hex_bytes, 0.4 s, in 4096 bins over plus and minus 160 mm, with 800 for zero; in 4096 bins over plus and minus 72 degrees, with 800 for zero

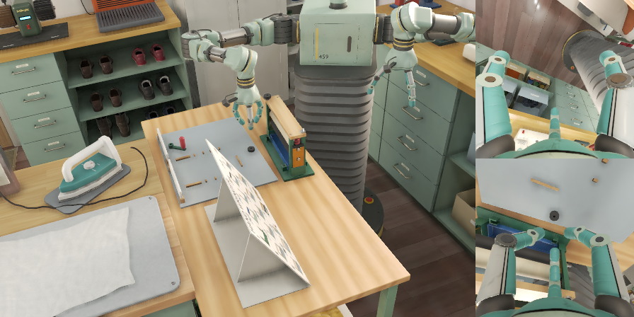R -32 842 1357, 0 100 0, -11 0 99, 37, tips 0 -27 146, 23 13 146, -23 13 146. L 449 721 1282, 0 100 0, -97 0 23, 142, tips 0 82 147, 71 -41 147, -71 -41 147. Base. Camera 1875, -5 59 80, 100 9 0

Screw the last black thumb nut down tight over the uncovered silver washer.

81A7EF99D7FC7FC650BD5800800800800800800800800800800800800800800800000800800800800800800800800800800800800
